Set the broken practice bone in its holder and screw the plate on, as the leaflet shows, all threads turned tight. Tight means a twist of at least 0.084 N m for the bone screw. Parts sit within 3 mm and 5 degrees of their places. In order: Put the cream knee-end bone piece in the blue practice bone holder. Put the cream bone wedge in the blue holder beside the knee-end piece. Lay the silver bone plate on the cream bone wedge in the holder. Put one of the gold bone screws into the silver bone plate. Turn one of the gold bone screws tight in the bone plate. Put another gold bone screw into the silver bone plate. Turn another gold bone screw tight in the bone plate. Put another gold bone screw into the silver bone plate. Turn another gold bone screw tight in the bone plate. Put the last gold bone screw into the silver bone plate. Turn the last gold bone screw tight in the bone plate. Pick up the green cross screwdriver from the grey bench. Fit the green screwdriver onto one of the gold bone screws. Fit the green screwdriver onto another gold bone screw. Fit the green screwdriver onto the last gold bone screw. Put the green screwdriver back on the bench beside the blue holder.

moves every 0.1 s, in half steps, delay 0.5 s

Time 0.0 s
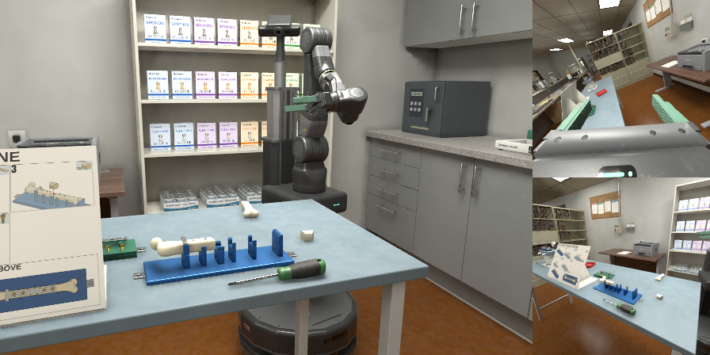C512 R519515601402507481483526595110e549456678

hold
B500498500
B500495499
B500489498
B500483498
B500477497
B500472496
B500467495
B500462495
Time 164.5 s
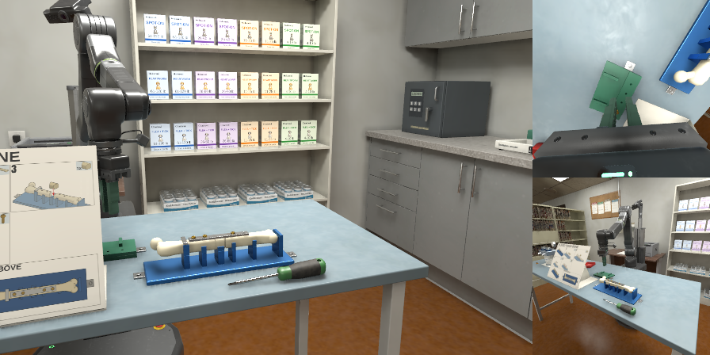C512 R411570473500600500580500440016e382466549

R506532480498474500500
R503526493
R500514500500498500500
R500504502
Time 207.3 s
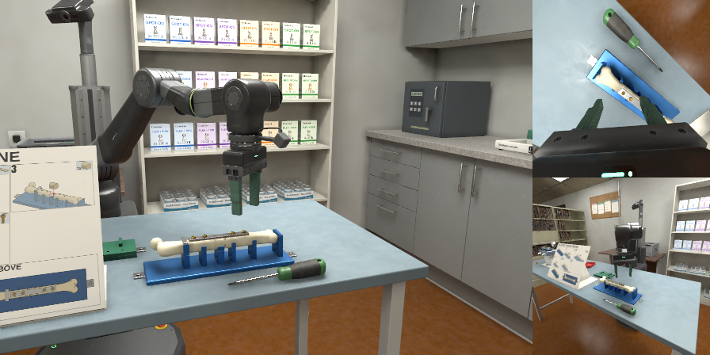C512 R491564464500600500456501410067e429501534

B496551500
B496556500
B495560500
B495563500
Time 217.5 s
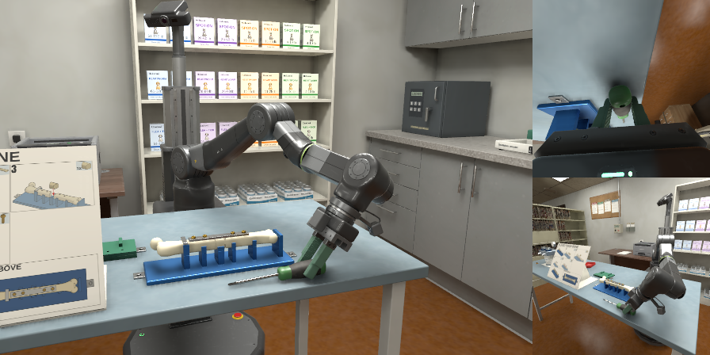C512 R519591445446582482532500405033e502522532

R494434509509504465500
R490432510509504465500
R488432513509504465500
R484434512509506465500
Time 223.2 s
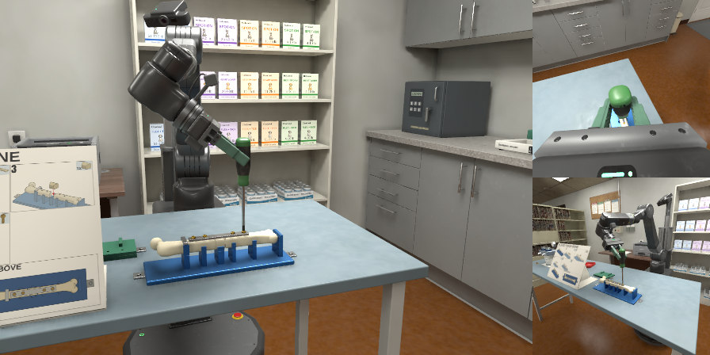C512 R489538463578562504506499400033e443472550

R498502500500534502500
R500502500500534502500
R500502500500534502500
R498502498500534502500
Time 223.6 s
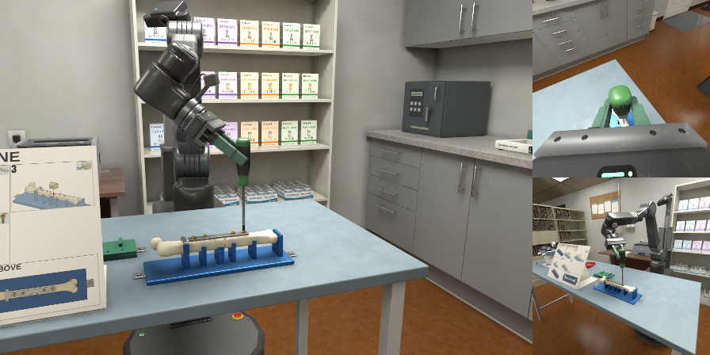C512 R489538462577562488486499401033e443468556

R498502498502532502500
R498502498502528502500
R500502500500518502500
R498502502500506502500
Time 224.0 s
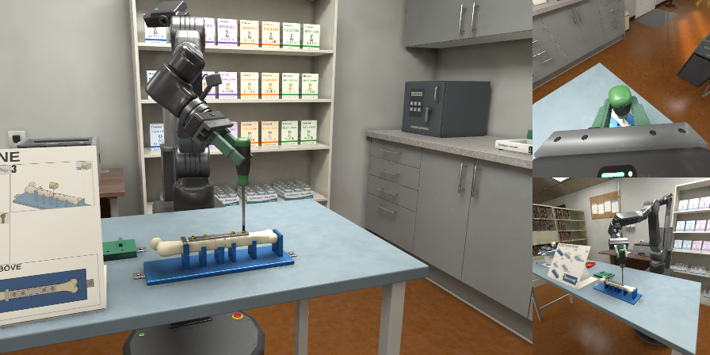C512 R489538462571562467459498409033e443463567

R500502502500494502500
R500502502500486502500
R500502502500484502500
R498502502500486502500
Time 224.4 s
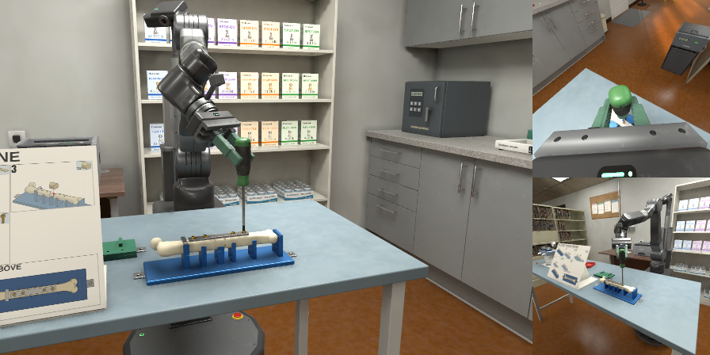C512 R489538462564562455443499418033e444461573

R500496502
R500488502500496502500
R502478502
R504476499
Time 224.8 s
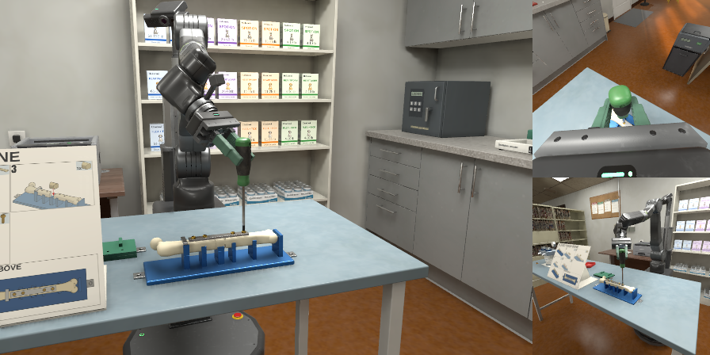C512 R489538462567562460449499414033e444462571

R504484499
R502494502
hold
hold
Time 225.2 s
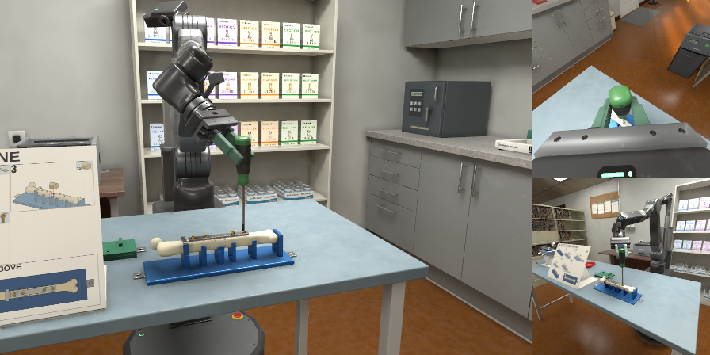C512 R489537462568563463453499412033e444462570

hold
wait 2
R497498503500490498500
R492498502500478498500
R489498498500472500500
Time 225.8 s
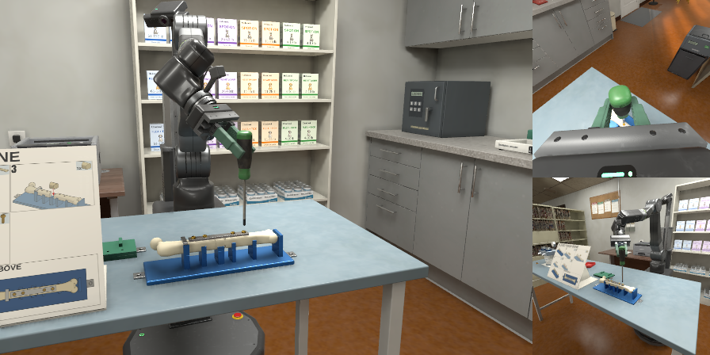C512 R490534461568563463453499412033e444462571

R490500500500470500500
R490498502500468500500
R488498502500468500500
R490498502500470500500
R490498500500470498500
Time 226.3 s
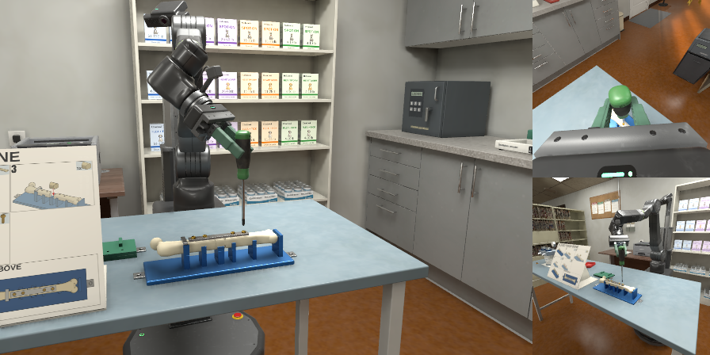C512 R489534461573563472465499406033e443464566

R490498502500472498500
R492500502500478500500
R497498503500486500500
R498498502
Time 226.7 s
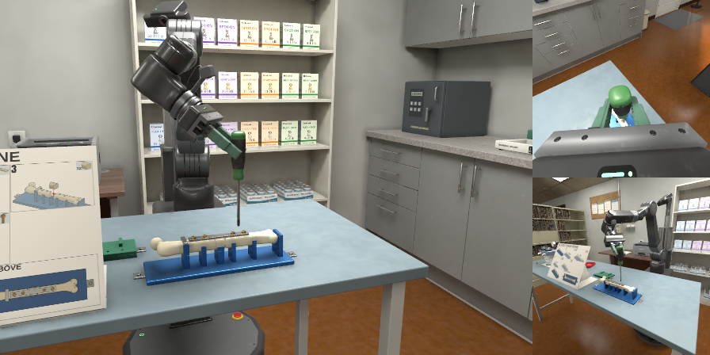C512 R486534461577563490488499401033e442468557

hold
hold
hold
hold
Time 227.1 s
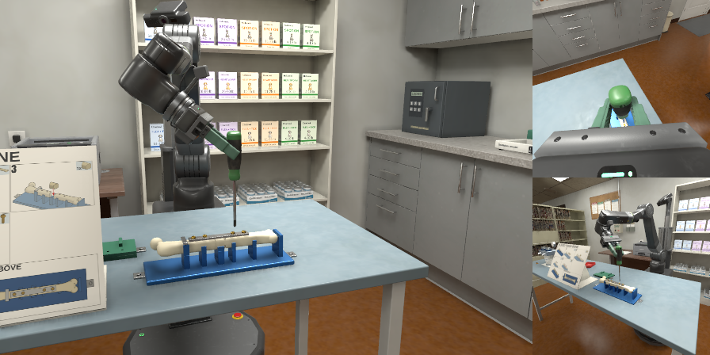C512 R485534461578562503505499400033e441472550

hold
R498504500500508500500
R494510501500514502500
R495510503498510502500
R498506502498504500500
R500506502
R500506502
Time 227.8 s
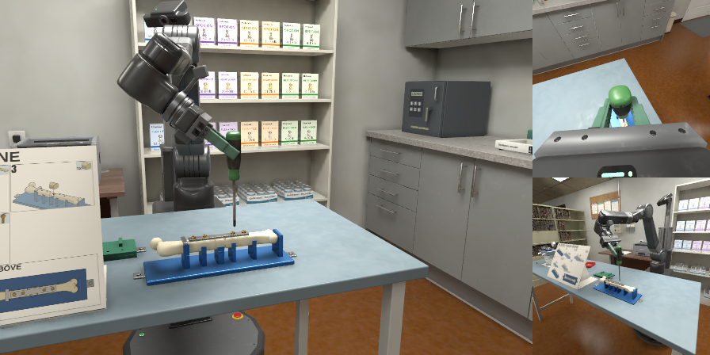C512 R484535460578562502503499400033e441472550

R500506502
R500504502
hold
R500502502500502500500
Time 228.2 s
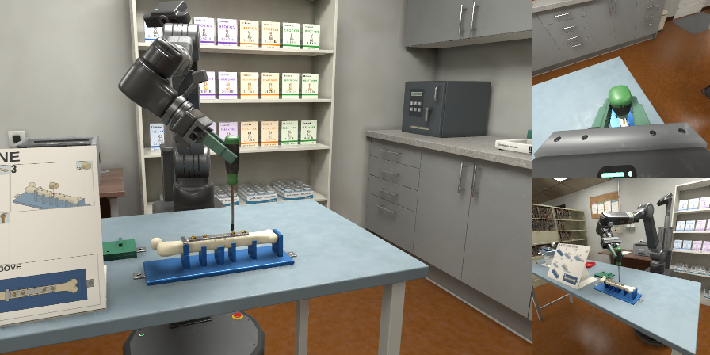C512 R484537461578563498498499400033e441471552

R500502502500512500500
R500502500500524502500
R500502500500530502500
R500502500500532502500
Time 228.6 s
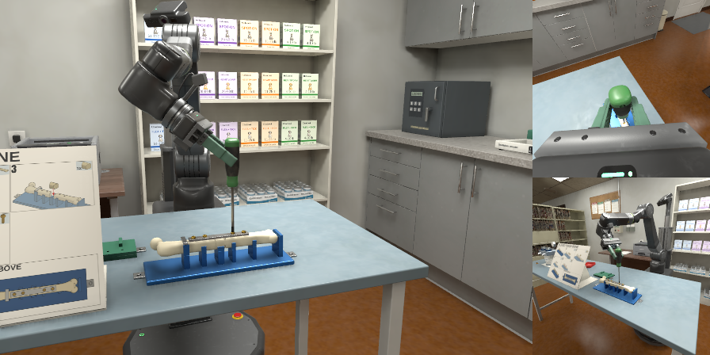C512 R484538461578563498498499400033e441471551

R498502500500534502500
R498502500500534502500
R498502500500534502500
R500502500500534502500
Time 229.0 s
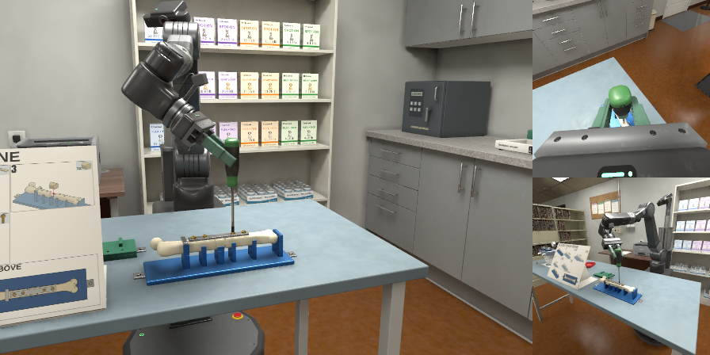C512 R484538460577562489486499401033e441469554

R500502500500534502500
R498502498500534502500
R498502498500532500500
R498502498500528500500
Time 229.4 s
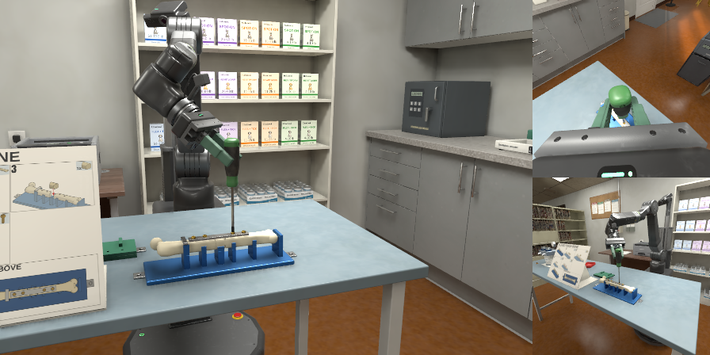C512 R484538460571562468460499408033e442464565

R500502500500518502500
R500502500500506502500
R500502500502494502500
R498502502502486500500
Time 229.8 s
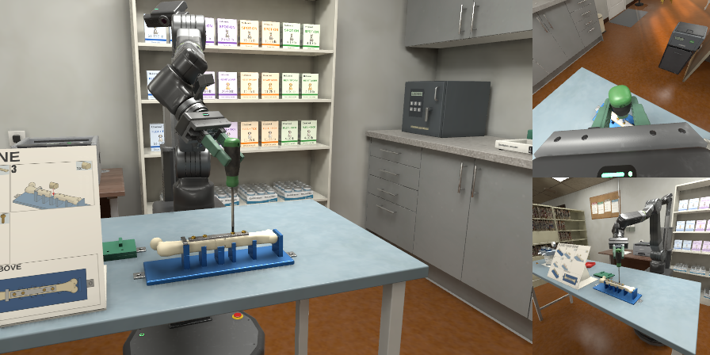C512 R483538460563562453441499419033e443462571

R500502502500484502500
R501500504500486502500
R500494502
R500488502500496502500
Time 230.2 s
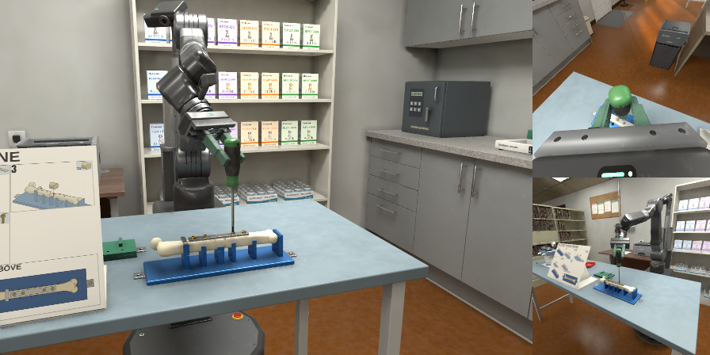C512 R483538459558562448434499425033e443461575

R502480502
R506478499
R504484499
hold
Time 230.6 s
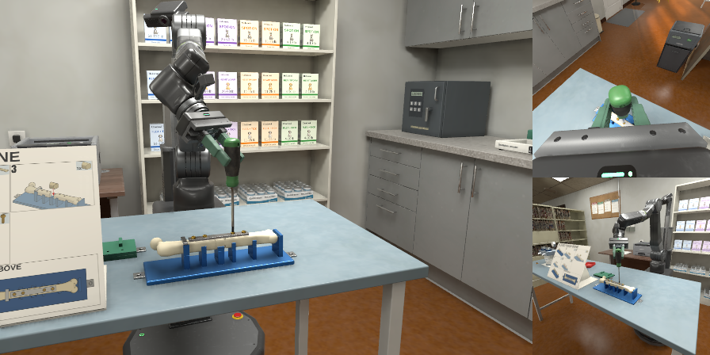C512 R483538459563562454442499419033e443461572

hold
hold
hold
hold
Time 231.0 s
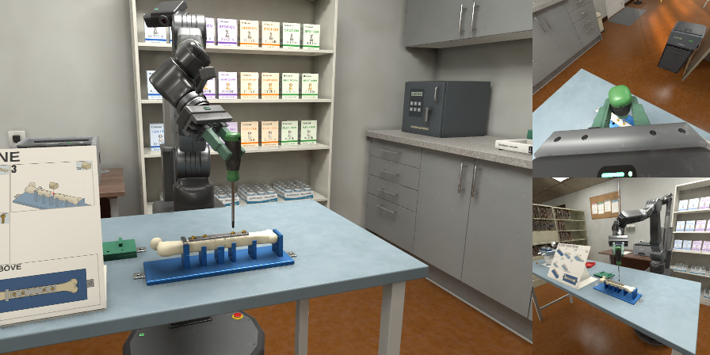C512 R484534459563563455443499418033e443461572

hold
R490498500500486498500
R481498498500472498500
R474498495500464498500
R474498495498462500500
R474498495498462500500
R475498497500462500500
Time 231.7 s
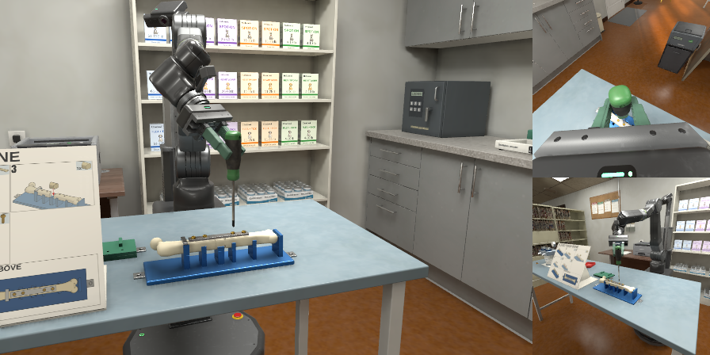C512 R484534459564563456444499417033e443461573

R473498498500462498500
R473500498500464498500
R475500497500466500500
R479498498500470500500
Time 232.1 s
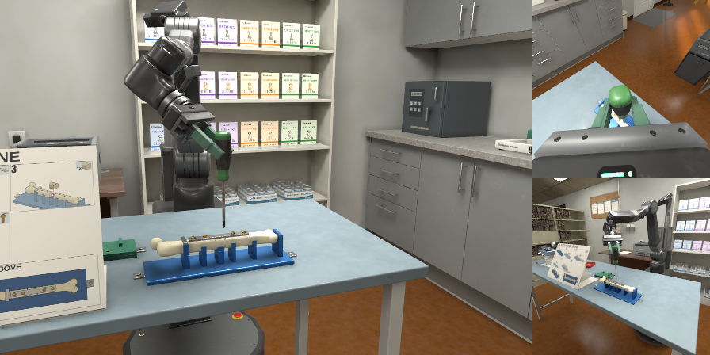C512 R479534458573563474468498405033e440465563

R488498501500482500500
hold
hold
hold
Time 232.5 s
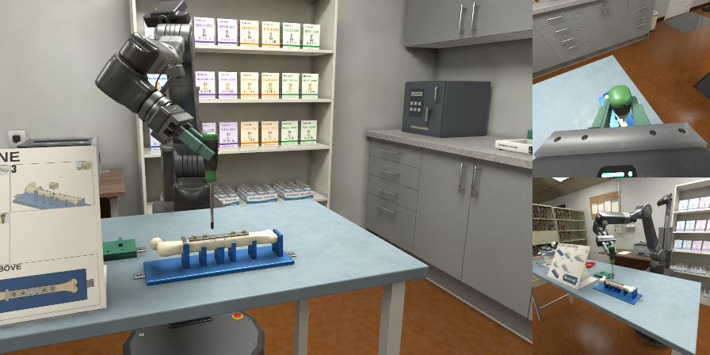C512 R472534456578562498498499400033e436473548

hold
hold
R502498502
hold
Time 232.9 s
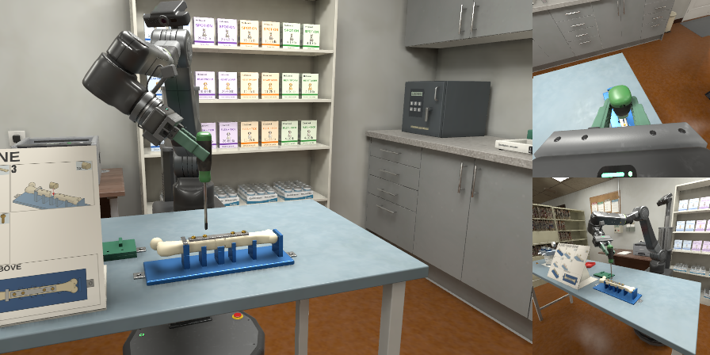C512 R470534456578562504507499400033e436475545

R502498502
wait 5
R497504503500498500500
R492510502
R494510501500498500500
R498508502
R500506502
R500506502
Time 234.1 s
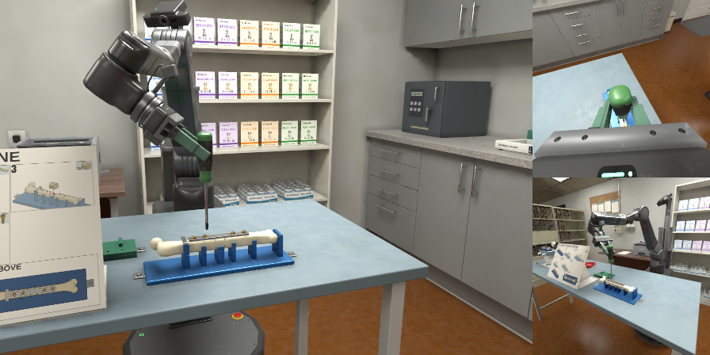C512 R471534456578562504507499400033e436475544

R501506504
R501506504
hold
R500502502500502500500
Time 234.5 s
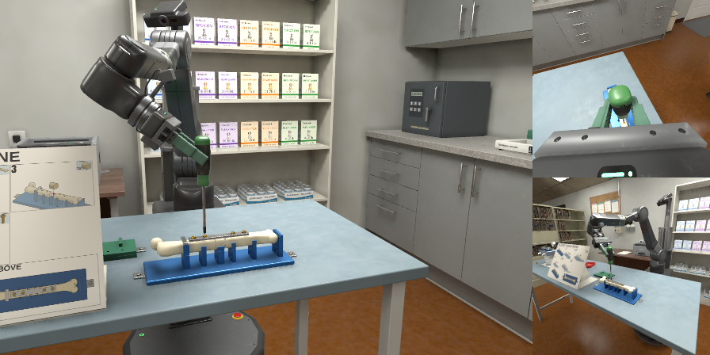C512 R469537456578562505508499400033e435476543

R500502500500512500500
R502502500500524502500
R502502502500530502500
R502502502500532502500
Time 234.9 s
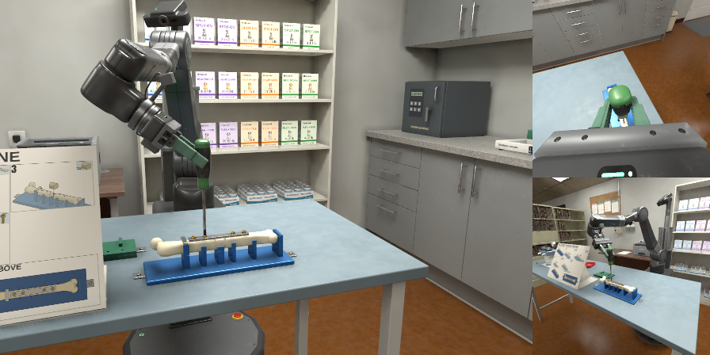C512 R469538456578562505508499400033e435476543

R500502500500534500500
R500502500500534500500
R500502500500534502500
R500502500502534502500
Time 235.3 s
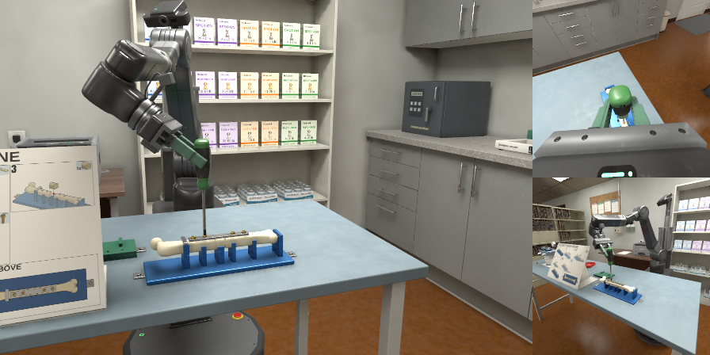C512 R469538456579562498499499400033e435474546

R498502500502534502500
R498502500502534502500
R500502500502532502500
R500502500502528502500
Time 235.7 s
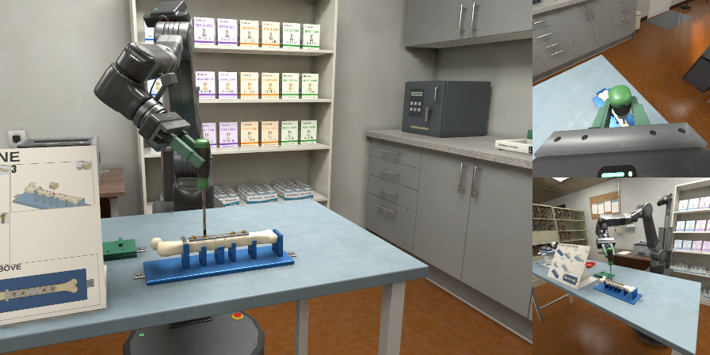C512 R469538455575561477472498404033e436467557

hold
hold
R498502502502494500500
R500502502500488500500
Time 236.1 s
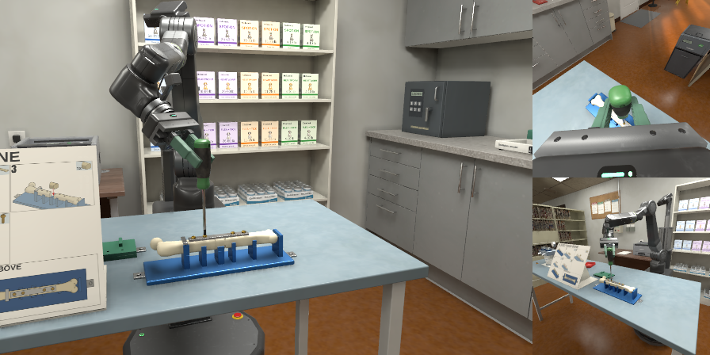C512 R469538455567562459449499414033e438464566

R501502504500484502500
R501502504500486502500
R500496502500492502500
R500488502500496502500
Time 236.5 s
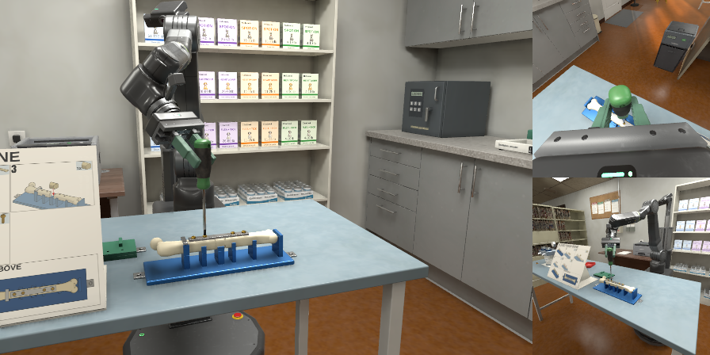C512 R469538455563562454442499419033e438463567

R504478501
R506476501
R504486501
R502494502
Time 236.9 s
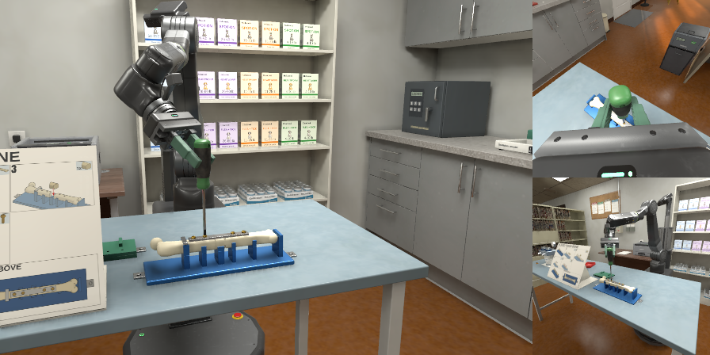C512 R469538455568562460450499414033e438464564

hold
hold
hold
hold
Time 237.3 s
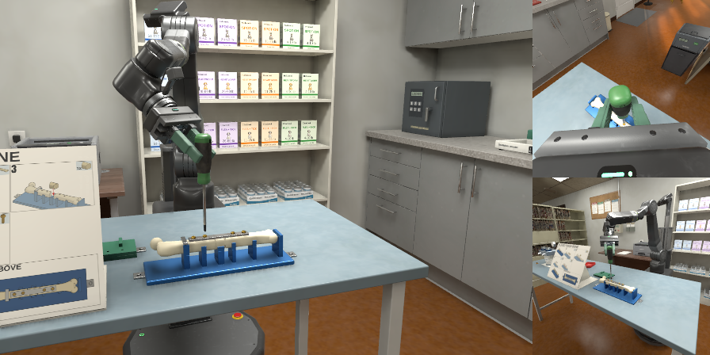C512 R470534454567563461451499413033e438464565

hold
hold
hold
R498498502
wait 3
R497498503500488500500
R493498504500474498500
R490498502500468498500
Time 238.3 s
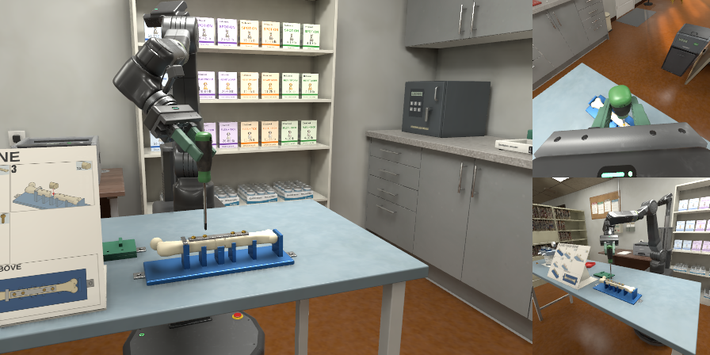C512 R470534454568562461451499413033e438464565

R490496502500466500500
R490498502500464500500
R490500502500464500500
R490498502500466498500
R490498502500466498500
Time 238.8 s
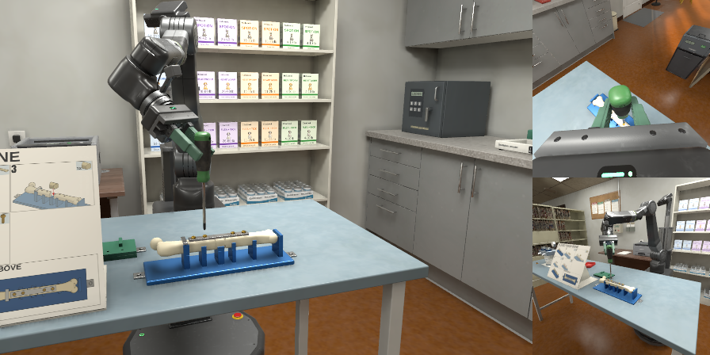C512 R469534454572562470462499408033e436466559

R490498502498468500500
R492498502498474500500
R497498503500484500500
hold
